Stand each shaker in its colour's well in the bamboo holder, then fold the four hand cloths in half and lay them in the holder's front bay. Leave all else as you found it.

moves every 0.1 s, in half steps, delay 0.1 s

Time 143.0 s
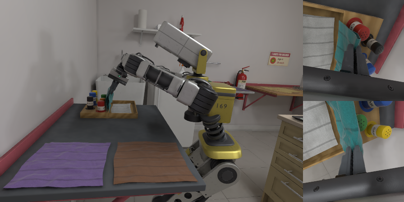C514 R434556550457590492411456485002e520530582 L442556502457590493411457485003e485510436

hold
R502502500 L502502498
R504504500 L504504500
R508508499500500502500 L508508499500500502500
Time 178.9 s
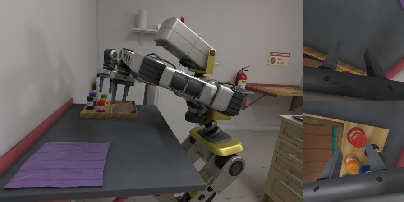C514 R436554498490598483418482446046e481531560 L463554457485598490418482446046e502511399

R507502443501508496500 L496502439501508496500
R510502429499510496500 L495502422503510497500
R511502419499510496500 L496502409503510497500
R513502414499512496500 L495502405501512496500
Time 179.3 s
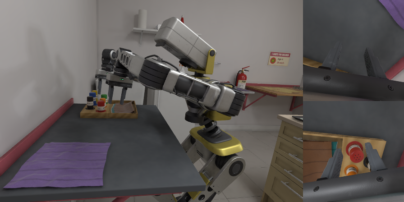C514 R438555485492598484414485451046e476531553 L462555443487599493414485451046e504512387

R511502413499512496500 L495502405502512494500
R511504415499512496500e469490436 L494502407502512494500
R510506417499512496500 L492506408501510496500
R508508418499510496500 L491508410501510496500
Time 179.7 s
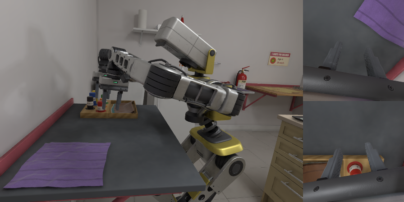C514 R441556467494599485410488459046e468530539 L461555423489599495410489458046e509515371

R504512421499510496500 L488512413501510496500
R502516422501510496500 L483516416501510496500
R499520423501510496500 L482520418499512496500
R499522423499510496500 L482520418499512496500
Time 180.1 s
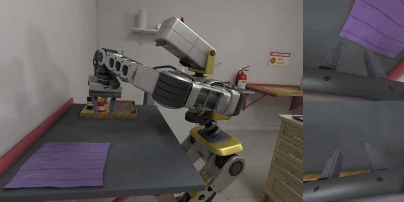C514 R441558450496599486407491465046e463529524 L458558404492600497407491465046e515518360

R497522425499510496500 L480522419501510496500
R497520425499510496500 L480522419501510496500
R497520425499510496500e502496433 L480522419501510496500
R496522427499512496500 L481520421499510496500
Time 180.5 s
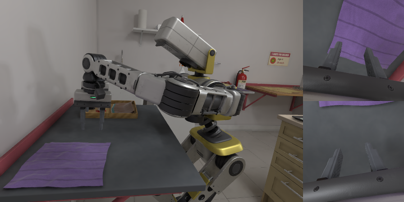C514 R441563433499599486404495473046e462530509 L454563386495600499404495473046e519522355

R496522427499510497500 L480520423499510496500
R495522430501510498500 L479522427501510496500
R492524438501508498500 L477526433501508498500
R489528447499506497500 L475528445501506498500
